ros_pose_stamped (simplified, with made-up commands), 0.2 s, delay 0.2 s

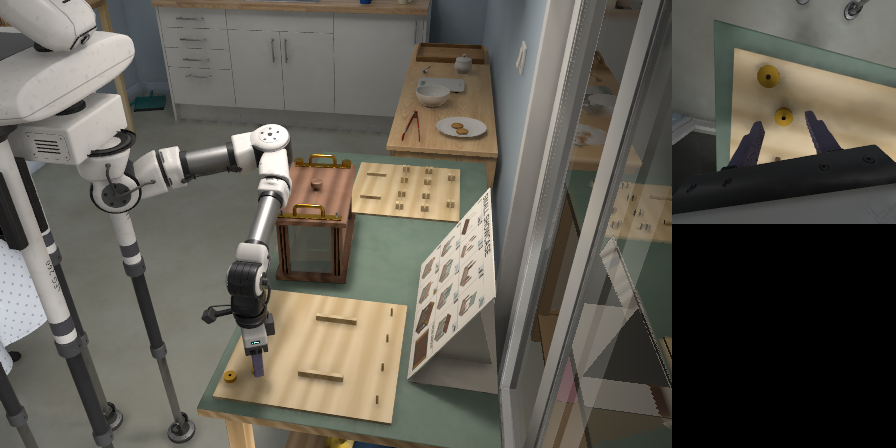R 603 -173 47, 0 0 -100, -45 89 0, 57. Base. Camera 966 -986 965, -18 82 -55, 98 21 -1
pose: {position: {x: 0.6032, y: -0.1733, z: 0.0466}, orientation: {x: -0.233, y: 0.972, z: 0.001, w: 0.001}}
gripper: {position: 0.0574}
base: {forward: 0.0000, left: 0.0000, turn_left: 0.000}

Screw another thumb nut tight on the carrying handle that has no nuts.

pose: {position: {x: 0.6025, y: -0.1734, z: 0.0238}, orientation: {x: -0.233, y: 0.972, z: 0.001, w: 0.002}}
base: {forward: 0.0000, left: 0.0002, turn_left: 0.000}
